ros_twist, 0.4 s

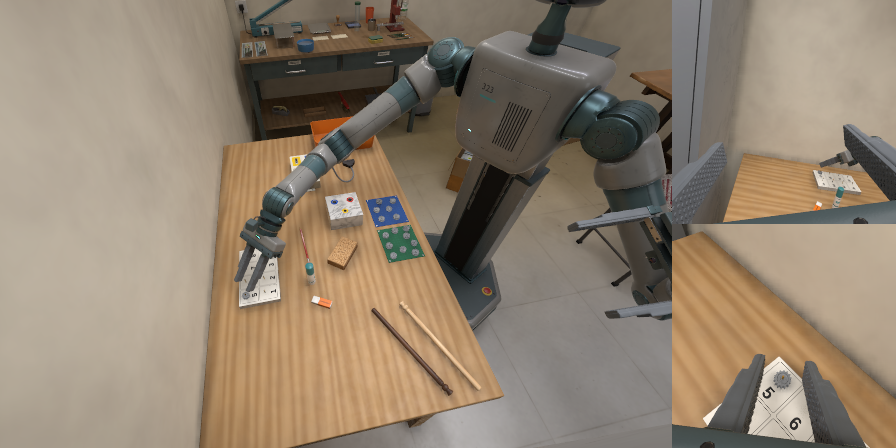R 890 -187 87, 68 18 -71, 25 -97 0, 42. L 458 379 452, 86 -50 -7, -45 -83 34, 128. Base. Camera 932 338 864, -38 -53 -76, -80 61 -2

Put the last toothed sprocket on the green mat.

right_twist: {linear: {x: 0.004, y: -0.002, z: -0.010}, angular: {x: 0.00, y: 0.01, z: -0.02}}
right_gripper: {position: 0.042}
left_twist: {linear: {x: 0.000, y: 0.000, z: 0.000}, angular: {x: 0.00, y: 0.00, z: 0.00}}
left_gripper: {position: 0.128}
cmd_vel: {linear: {x: 0.000, y: 0.000}, angular: {z: 0.000}}
